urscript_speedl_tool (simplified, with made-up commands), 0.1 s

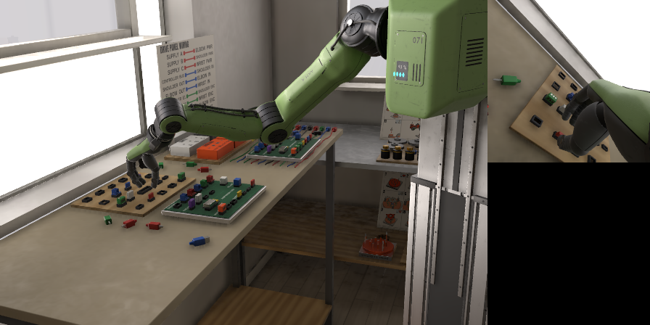R -272 476 1373, 8 98 21, -90 -2 43, 24, tips 15 27 124, 23 66 125, 6 67 125, -10 41 66. Base. Camera 545, -1 30 95, 100 4 0

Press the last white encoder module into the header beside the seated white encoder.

speedl(in_tool([-0.010, 0.150, 0.022, -0.03, 0.02, -0.05]), a=5)
rq_move(191)
set_thumb([0.000, 0.000, 0.000])
set_index([0.000, 0.000, 0.000])
set_middle([0.000, 0.000, 0.000])
set_ring([0.000, 0.000, 0.000])
set_base([0.000, 0.000, 0.00])
